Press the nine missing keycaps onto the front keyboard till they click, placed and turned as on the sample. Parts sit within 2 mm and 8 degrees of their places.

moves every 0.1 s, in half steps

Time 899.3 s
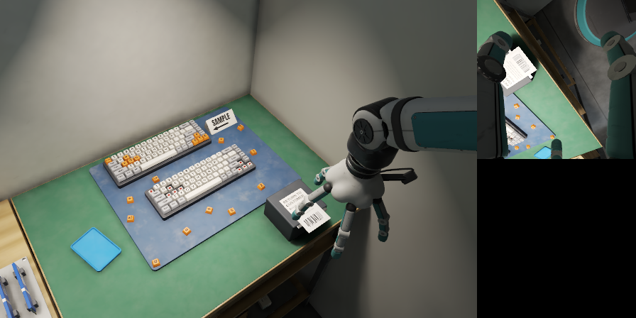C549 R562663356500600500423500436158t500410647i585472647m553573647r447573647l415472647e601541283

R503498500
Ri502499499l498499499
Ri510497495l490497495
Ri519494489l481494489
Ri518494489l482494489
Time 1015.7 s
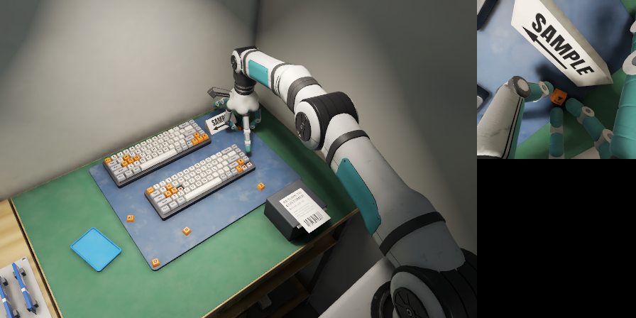C549 R515719474500600500588500547025t500480647i613463629m512517647r488517647l388464630e551626384

hold
Rt500506500m497496500r503495500
Rt500505500m497495500r504495500
Rt500505500m497495500
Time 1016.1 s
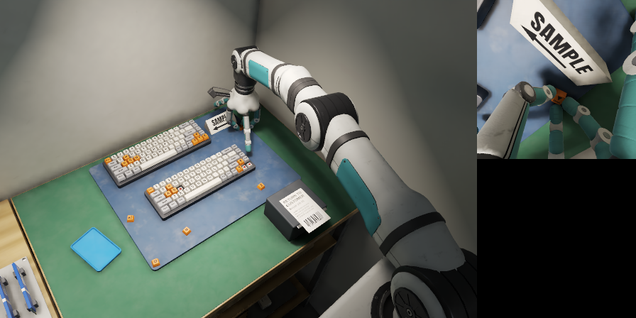C549 R515719474500600500588500547014t500486647i613463629m509512647r491512648l388464630e551627384

Rt500503498m498497498r503497498
Rt500506496i495502504m497495496r503496496l504501504
Ri494502505m497494496l506502505
Rt500507497i494502505r503496498l506502505
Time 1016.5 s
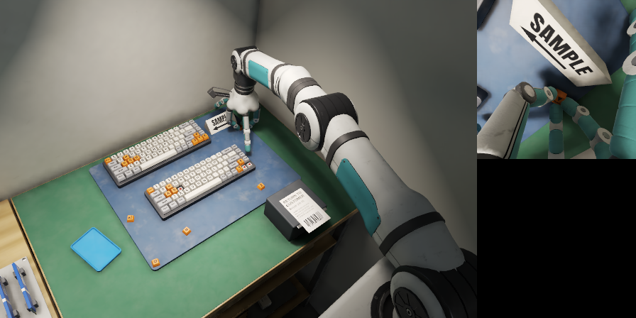C549 R515719474500600500588500547010t500488646i608465633m508512646r492510645l392465633e551627384

Rt500506497i494502505r503497499l506502505
Ri494502505r503498499l506502505
Ri494502504m497493497l506502505
Ri494502504m497493496l506502504
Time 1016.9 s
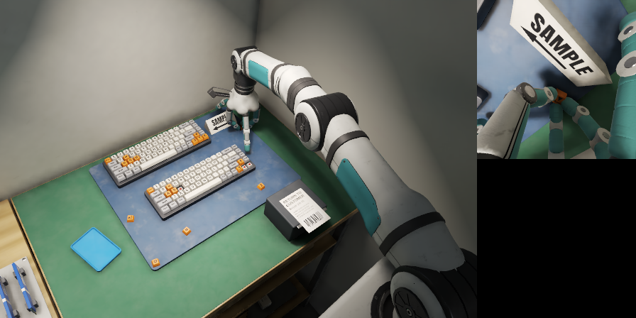C549 R515719474500600500588500547010t500488646i602467638m508512647r493509646l398467638e551627384

R501496496i494502504l504501503
R501482496i493502504
R500462494t500505498i493502504m497494497r502499499l503501502
R502436480501502501500t500504498i495502503r501500500l499500499
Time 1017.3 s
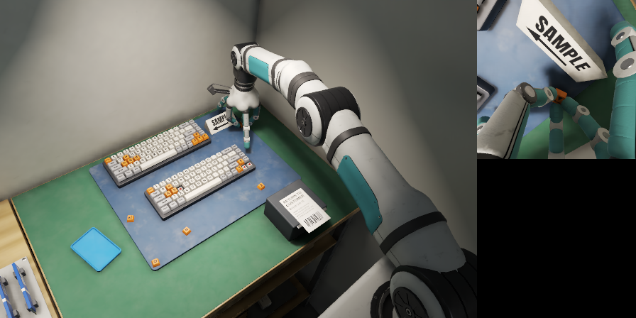C549 R515715474500600500588500547010t500488646i594469642m509512647r493509646l402468641e551623383

R505426459501506501500i499501501l497499498
R508446437500510500500i501500500l497499498
R508480422499510499500i502499499
R508498413499512499500i502499499l498499499
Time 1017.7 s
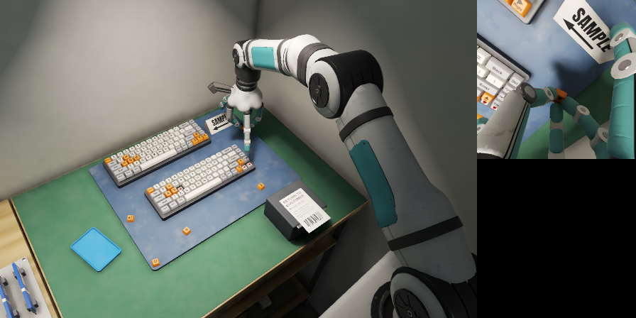C549 R516706460500600500591500540010t500488646i595469642m509512647r493510646l399467639e551599377

R510500399500516500500
R512500385500516500500
R513502380500516500500
R512506390497516500500
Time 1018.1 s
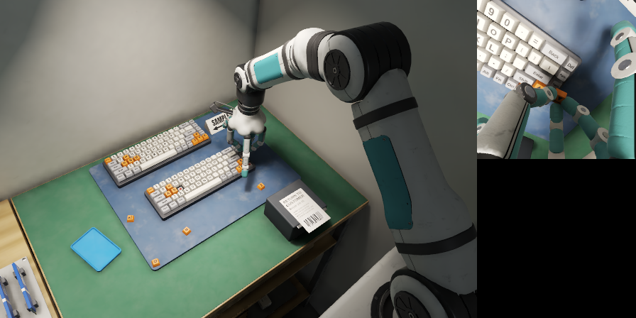C549 R517706436500600501596500529010t500488646i596469642m509512647r493510646l399467639e552580366

R507518423497510500500
R505526459499506499500t500505497i499501500m496493496r502499499l499500499
R503520484t500504498i499500500m497494497r501500500
Rl498500498
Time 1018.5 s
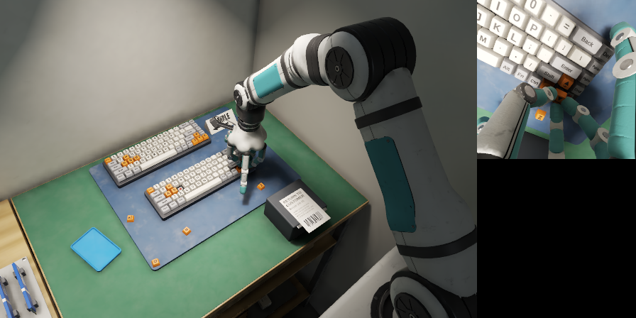C549 R517711428500600500597500525010t500488646i595469642m509512647r493510646l401468640e551577363

Ri501499499
hold
R501498499
hold
R501500499
R501504499500502500500
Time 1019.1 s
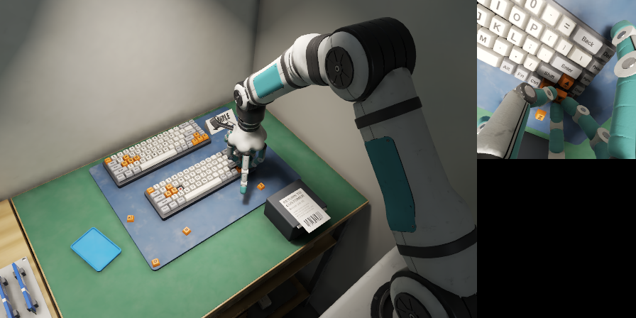C549 R517711428500600500597500525011t500487646i596468641m509512647r493510647l401468641e551577363

R501504499
hold
hold
R503498500500502500500t500503498i501500500m497495497l496498497
Rt500501499i501500500m499498499r500500499l498499499
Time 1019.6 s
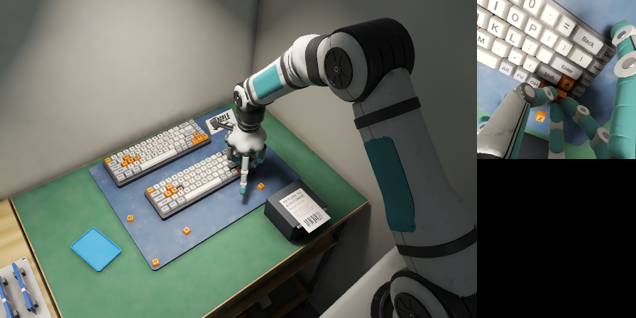C549 R517711428500600500597500524011t500487646i596468641m509512647r493510647l401468641e551577363

R503500500t500499500i499500500m500501500r500501500l499500500
Ri499500500m501501500r499501500
Rt500499500l501501501
R503498500m501501500r499502500
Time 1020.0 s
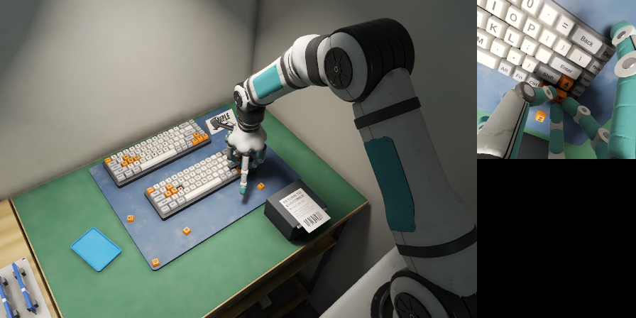C549 R518711428500600500597500523013t500486646i595468641m509513647r492511646l402469641e551578363

R503494500t500497500i501500499m502502500r498503500l499499499
R501490499t500496500
Rt500498500i506498496m501501499l494498496
R501494499t500499500i508498495m499499499l491497493
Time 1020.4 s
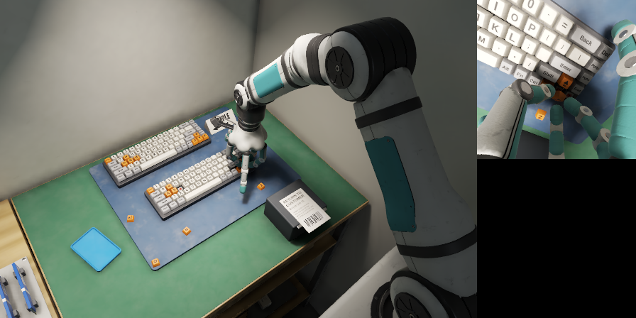C549 R518710428500600500597500523019t500483646i597468640m511515647r490513646l402468642e551577363

Ri513496492m499499500l492498494
Ri510497493l490497492
Ri507498495l491497492
Ri504499496l493497494
